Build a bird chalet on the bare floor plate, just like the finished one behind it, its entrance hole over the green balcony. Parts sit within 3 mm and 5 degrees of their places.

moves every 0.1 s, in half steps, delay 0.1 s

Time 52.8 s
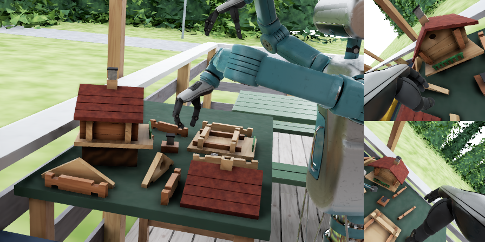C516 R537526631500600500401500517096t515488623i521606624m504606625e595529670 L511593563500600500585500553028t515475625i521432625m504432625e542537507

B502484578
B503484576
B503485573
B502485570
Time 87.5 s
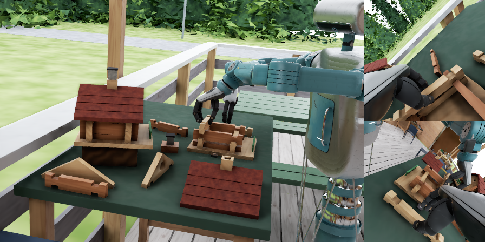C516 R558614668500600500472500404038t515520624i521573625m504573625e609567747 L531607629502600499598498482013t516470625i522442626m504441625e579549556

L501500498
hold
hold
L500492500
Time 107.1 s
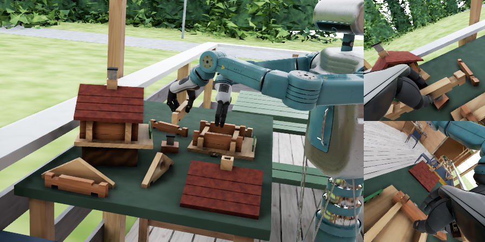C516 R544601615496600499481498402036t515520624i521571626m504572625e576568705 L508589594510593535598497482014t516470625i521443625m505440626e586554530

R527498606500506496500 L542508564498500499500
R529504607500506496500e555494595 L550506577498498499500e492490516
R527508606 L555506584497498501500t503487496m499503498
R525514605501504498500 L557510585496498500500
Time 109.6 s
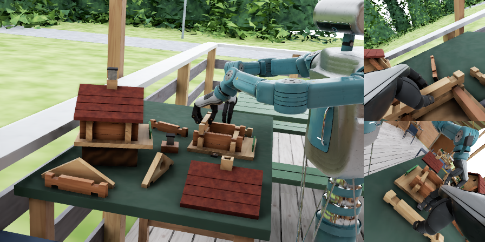C516 R558614668500600500472500404038t515520624i521573626m504573625e608568746 L531608628508594533598498482014t516470625i521443625m504441625e582560541

L500512500
L500512500
L500512500
L500500500500500500500
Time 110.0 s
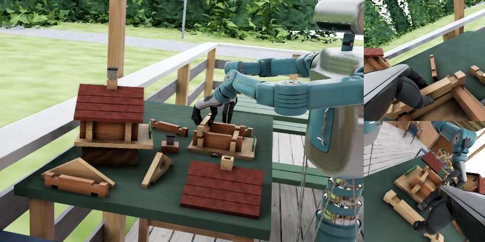C516 R558614668500600500472500404038t515520624i521573626m504573625e608568746 L531609628508594533598498482014t516470625i521443625m505440626e582562541

hold
hold
hold
hold
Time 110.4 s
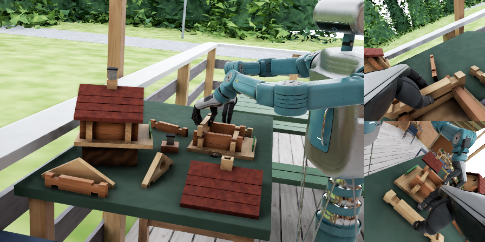C516 R558614668500600500472500404038t515520624i521573626m504573625e608568746 L531609629508594533598498482014t515470625i521443625m505440626e582562541

hold
hold
L500500500500496500500
L502498501498492499500
L502500501499494497500
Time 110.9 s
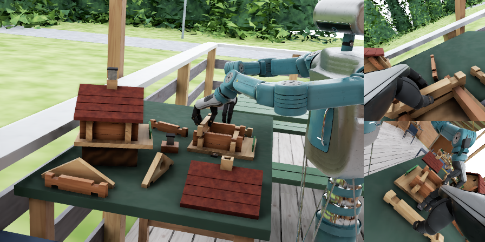C516 R558614668500600500472500404038t515520624i521573626m504573625e608568746 L531609628507594533599498484014t515470625i521443625m505440626e582562541

L500506500t503487496m500503498
L498510499
L500510500
L500508500
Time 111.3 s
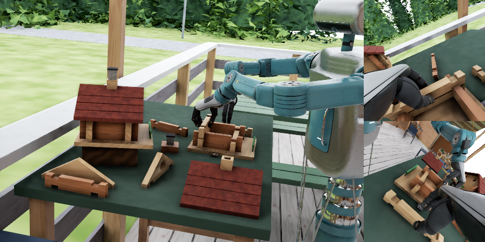C516 R558614668500600500472500404038t515520624i521573626m504573625e608568746 L531611629508594533599497485014t516470625i521443625m505441625e582562542

L500508500
hold
hold
R500512500
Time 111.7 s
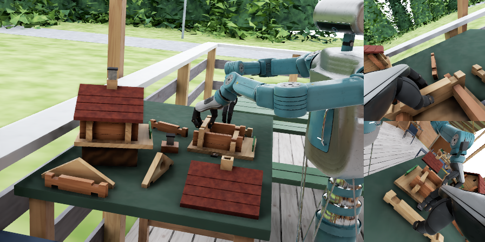C516 R558614668500600500472500404038t515520624i521573626m504573625e608568746 L531611629508594533599497485014t516470625i521443625m505441625e582563542

R500524500
R500532500
R498532499t500505500i500497500m500497500
R500526500t500507500i500494500m500495500
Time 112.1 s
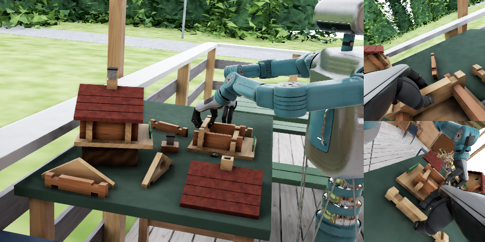C516 R558619668500600500472500404038t515520624i521573626m504573625e609569746 L531612629508594533599497485014t516470625i521443625m505441625e582563542

R500516500
Rt500505500i500494500m500495500
Rt500505500i500494500m500495500
Ri500494500m500495500
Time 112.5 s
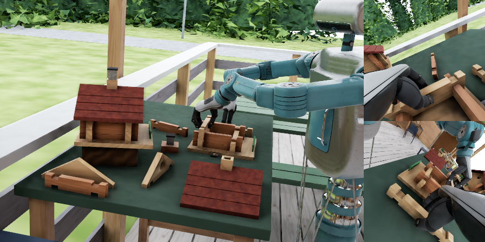C516 R558622668500600500472500404024t515527624i521566626m504567625e609570746 L531612629508594533599497485014t516470625i521443625m505441625e582563542

Rt500504500i500494500m500495500
Rt500504500i500494500m500495500
Rt500500499i500499500m500495500
Rm500497500
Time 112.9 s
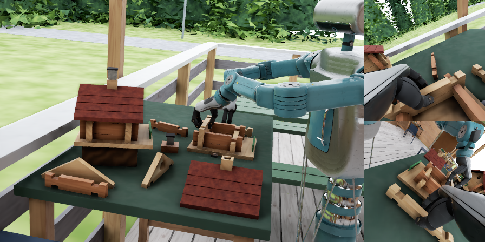C516 R558622668500600500472500404015t515530625i521560626m504561626e609570746 L531612629508594533599497485014t516470625i521443625m505441625e582563542

Rt501506498i500495498m501499499
Rt501512498i499491498m501499499
Rt501515497i499490497m500498498
R500498500m500497499 Lt501490498i499507498m500501500
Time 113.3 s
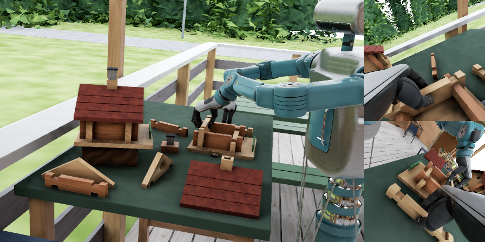C516 R558622668500600500472500404014t515531624i521559626m504560625e609570746 L531612629508594533599497485014t516470625i521443625m505441625e582563542

R500486500 Lt500497499i500502499
R499466497500502500500m500496499 L500500500t500501500i500499500m500499500
R499442488500510500500m500496498 Lt500501500m500499500
R500428480500518500500 L500496500t500501500i500498500m500498500
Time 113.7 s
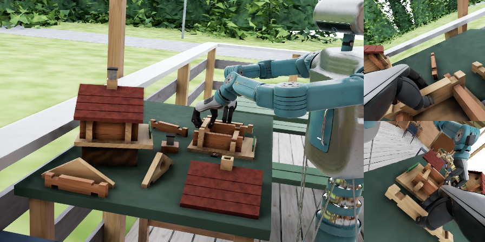C516 R558617668500600500470500405013t514531625i521559626m504560626e609569746 L531611629508594533599497485016t516472625i521442625m505440625e582563542

R500432471500526500500 L500480500t500502500i500498500m500497500
R500442462500532500500 L501462498i500498500
R502456459500536500500 L502444486495500502500t500505500i500492500m500494500
R502468459498538499500 L504432469492500503500t500502499e503452479
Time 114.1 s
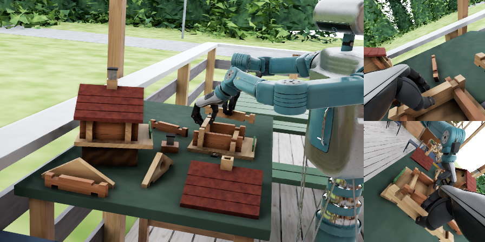C516 R558603661500600501451501413013t514531625i521559626m504560625e605566744 L531606628508594533599497486021t516474625i521439625m505437625e582561542

R501476461498536499500 L507440439485498504500i500494500m500496500e510450460
R501480461500536500500e461498470 L509462411479498503500t500499500e519460445
R502484459500538500500e457498464 L511482397476500504500e526472437
R502486459500538500500 L511490392478500505500e533478436
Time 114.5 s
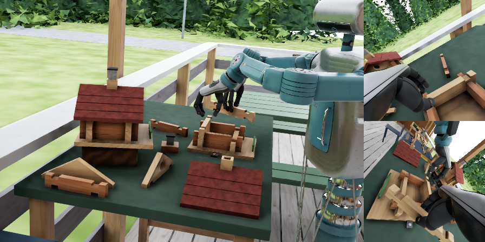C516 R558598653500600500429500430013t514531625i521559626m504560625e597566739 L532595613504598521599499487028t516476624i521432625m505432625e584552534

R502490459500536500500 L513498393479500503500e537484436
R500492458500536500500 L512500395479500503500e538488438
R501496461500536500500 L511502403483500503500e542490440
R501496461499536502500 L508500413488500501500e539496450
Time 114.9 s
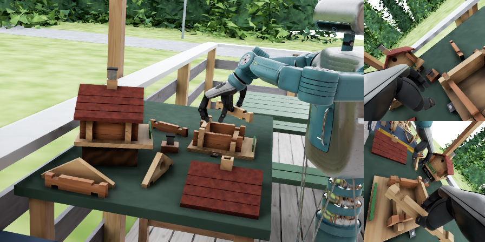C516 R559596644501600500412500452013t514531625i521559626m504560625e587566728 L535595589501600505599500487028t516475625i521432625m505432625e592548519

R502496459499538502500 L508494428491500500500e535500459
R502500459500538500500 L507496444e532496466
R501502461500536500500e467490429 L503496461497500501500e522496477
R501504461500536500500t503513497m500497499e470476433 L501496479
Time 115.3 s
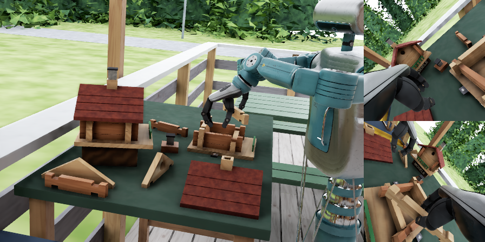C516 R559596635500600499402500478013t514531625i521559626m504560625e579567713 L537594574500600501599500487028t516475625i521432625m505432625e601547510

R501506461500536500500e473472432 L500498491
R501508461500536500500e477474432
R502510463500532500500e483474439
R502512468498528499500e488476446 L502500501
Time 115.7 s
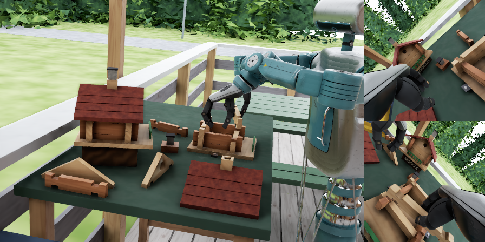C516 R559597626500600499400500506013t515532625i521559626m504560625e573562698 L537593572500600500599500487028t516475625i521432625m505432625e602547508

R500518476498522499500e492480461
R499522484500514500500e496482471
R500520491500508500500e498486486
R501516498e499490497 L500500500
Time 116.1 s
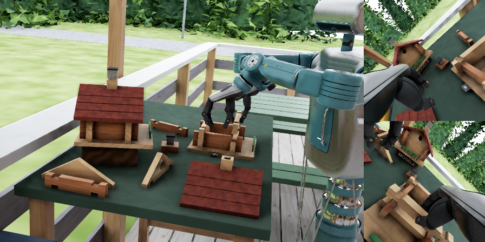C516 R559601621500600499402500520013t515532625i521559626m504560625e571557689 L537593572500600500599500487028t516475625i521432625m505432625e602547508

hold
R500504500
hold
hold
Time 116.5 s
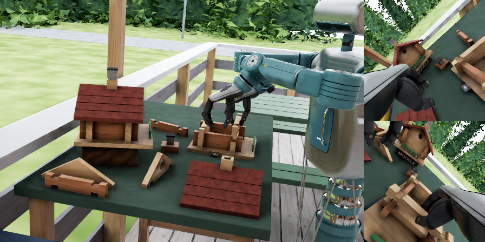C516 R559603621500600499402500521013t515532625i521559626m504560625e571556689 L537593572500600500599500487028t516475625i521432625m505432625e602547508

hold
R500502500e500494500
R500506500501500498500e501488498
R500508500e500486496
R500510500e499488497
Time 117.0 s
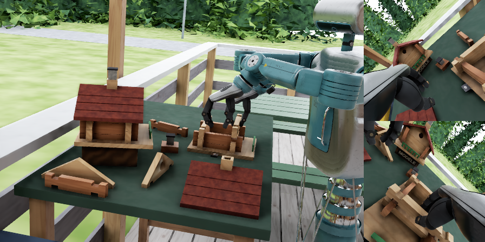C516 R559604621501600499402501521013t515532625i521559626m504560625e571555688 L537593572500600500599500487028t516475625i521432625m505432625e602547508

R500510500t501513496e500488496
R500510500e501488498
R502510501e501490498
R500510500e500490496
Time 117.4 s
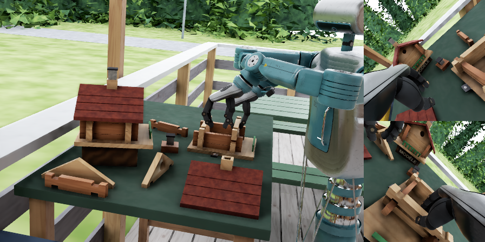C516 R559606621501600499402501521013t515532625i521560626m504560625e571552688 L537593572500600500599500487028t516475625i521432625m505432625e602547508

R500510500
R500510500
R500510500
R500510500
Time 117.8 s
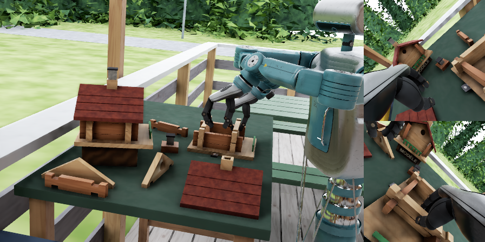C516 R559609621501600499402501521013t515532625i521560626m504561625e571551688 L537593572500600500599500487028t516475625i521432625m505432625e602547508

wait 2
Rt501509497i500492497m500498499
R500500500t500503499i500497499m500499500
Rt500499500i500501500m500501500
R500496500t500499500i500501500m500502500
R500482500t500499500i500502500m500502500
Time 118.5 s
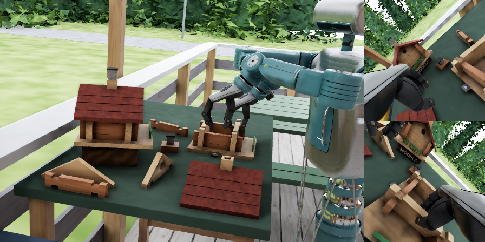C516 R559609621501600499402501521015t515530625i521560626m504561625e571552688 L537593572500600500599500487028t516475625i521432625m505432625e602547508

R497466501t500498500i500502500m500503500e501462503
R485454508500492500500t500495500i500507500m500505500e505442518
R470450517500482500500t500491500i500511500m500510500e509450542
R451462528500472500500
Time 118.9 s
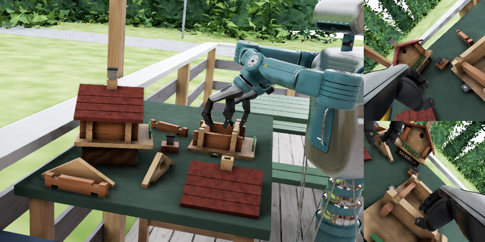C516 R558603622501600499402501518022t514528625i521564626m504565625e571545689 L537593572500600500599500487028t516475625i521432625m505432625e602547508

R439478535500466500500t501495500
R434490537500464500500e516512569
R432494536499462502500
R434498537499462502500
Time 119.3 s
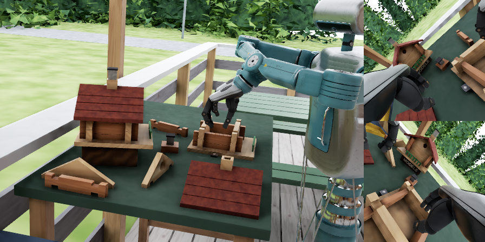C516 R546597629501600500400501495038t515520625i521573626m504573625e574543704 L537594572500600500599500487028t516475625i521432625m505432625e602547508

R433500539500464500500
R434504537500464500500
R434506537499462502500
R434506537499462502500
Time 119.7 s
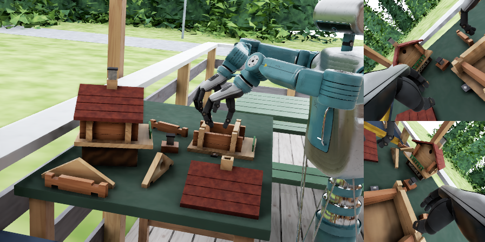C516 R531597637501600500406501467038t515520625i521573626m504573625e578546714 L537593572500600500599500487028t516475625i521432625m505432625e602547508

R434508537502462501500
R434514537502462501500
R434516537499462502500
R436518536499464502500
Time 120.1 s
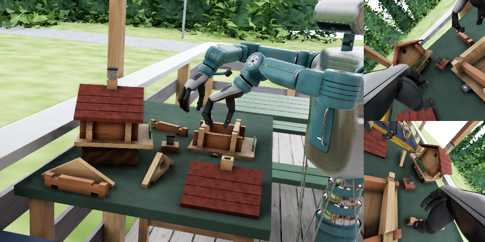C516 R516599645501600500419501442038t515520625i521573626m504573625e579549717 L537593572500600500599500487028t516475625i521432625m505432625e602547508

R436522536501464503500
R440530533502466501500
R446536530500470500500
R463542522499478502500
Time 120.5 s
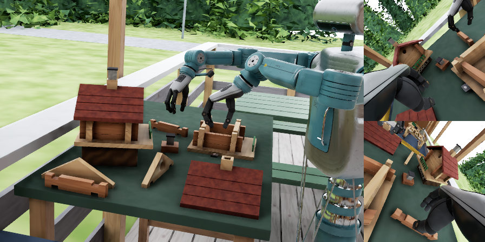C516 R503604652501600500437500422038t515520625i521573626m504573625e576556710 L537593572500600500599500487028t516475625i521432625m505432625e602547508

R478544514501486503500
R490534506
R496520503
R499510502
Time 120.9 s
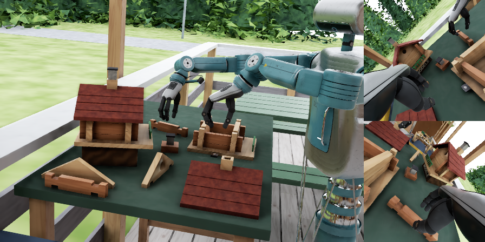C516 R497612655500600499446500416038t515520625i521573626m504573625e574561702 L537593572500600500599500487028t516475625i521432625m505432625e602547508

hold
hold
hold
R500512500
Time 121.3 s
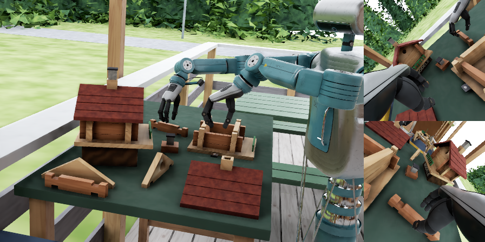C516 R497614655500600500446500416038t515520625i521573626m504573625e574562702 L537593572500600500599500487028t516475625i521432625m505432625e602547508

R500524500
R500532500e501508494
R500532500t500505500i500495500m500497500e499508493
R500524500t500508500i500493500m500495500
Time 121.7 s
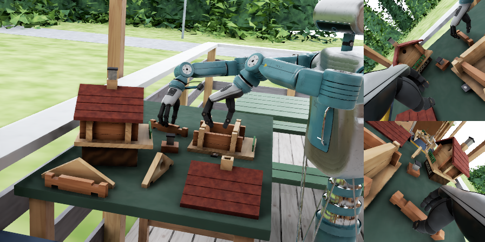C516 R497619656500600500446500416038t515520625i521573626m504573625e574563702 L537593572500600500599500487028t516475625i521432625m505432625e602547508

R501516498i500492500m500495500
R498506499t500506500i500492500m500495500
R500502500t500505500i500492500m500495500
Rt500505500i500492499m500495500
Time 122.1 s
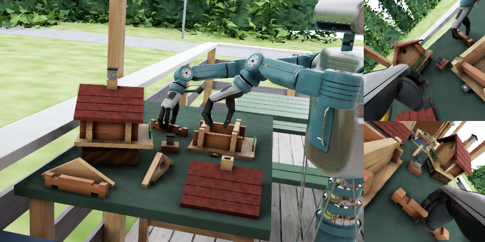C516 R497622655500600500446500416021t515529625i521563626m504567625e574565700 L537593572500600500599500487028t516475625i521432625m505432625e602547508

Rt500505500i500492499m500495500
Rt500501499i500497499m500495500
Ri500498499m500494500
Rm500494500
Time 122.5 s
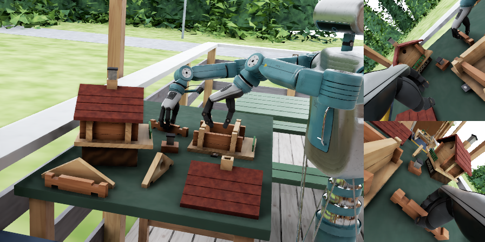C516 R497622655500600500446500416016t515529625i521559626m504561626e574565701 L537593572500600500599500487028t516475625i521432625m505432625e602547508

Rt500506499i500496499m500500499
Rt501511497i499493498m501500498
Rt501516496i499491497m501498498
R500496500i499490497m500496498
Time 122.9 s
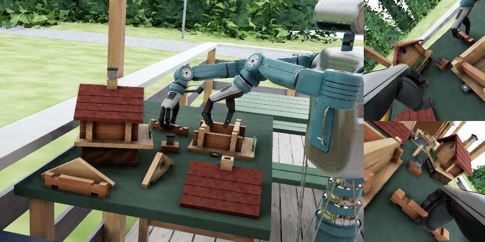C516 R497622655500600500446500416014t515530624i521559626m504560625e574565701 L537593572500600500599500487028t516475625i521432625m505432625e602547508

R500482500
R500464500
R507440499500498500500
R515420496500496500500
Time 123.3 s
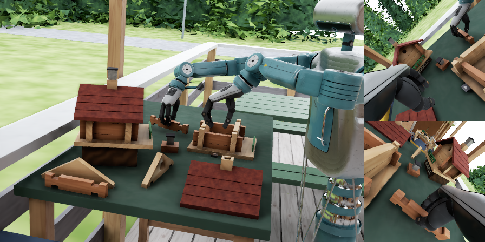C516 R497616655500600500446500416013t515531624i521559626m504560625e574563702 L537593572500600500599500487028t516475625i521432625m505432625e602547508

R533408491500494500500 L500500500
R551410486501492498500e513452546
R570424482501488498500e521458554
R585440479499484497500e523470553
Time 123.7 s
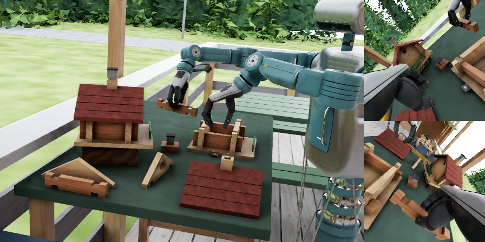C516 R506597653500600501451500413013t515531624i521559626m504560625e576554710 L537593572500600500599500487028t516475625i521432625m505432625e602547508

R597460477499482497500e526482552
R602474476499480497500e525488545
R605492475501480498500e525496541
R603504474501480498500e523500535
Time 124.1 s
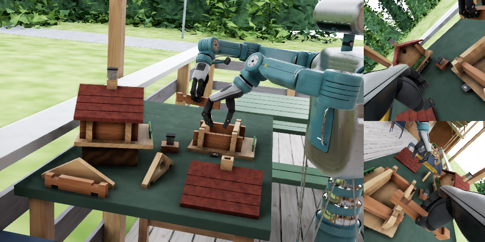C516 R527590648500600501463501407013t515531624i521559626m504560625e581549722 L537593572500600500599500487028t516475625i521432625m505432625e602547508

R596516475499482497500e518506526
R584522478499484497500e515508520
R561528484499488497500
R538534489499492497500
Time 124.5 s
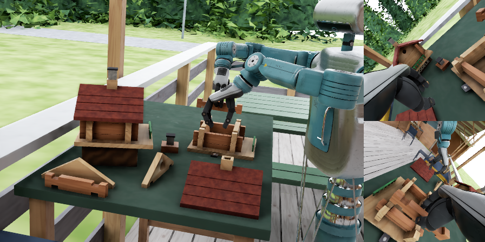C516 R546593644500600501475501403013t515531624i521559626m504560625e586550728 L537593572500600500599500487028t516475625i521432625m505432625e602547508

R518530495
R505520498
R500510500
hold
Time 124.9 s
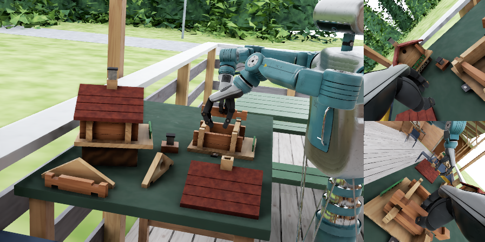C516 R550599643501600501477501403013t515531624i521559626m504560625e587553729 L537593572500600500599500487028t516475625i521432625m505432625e602547508

R500500500
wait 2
R500504500496502500500
R502508501492504498500
R502510501
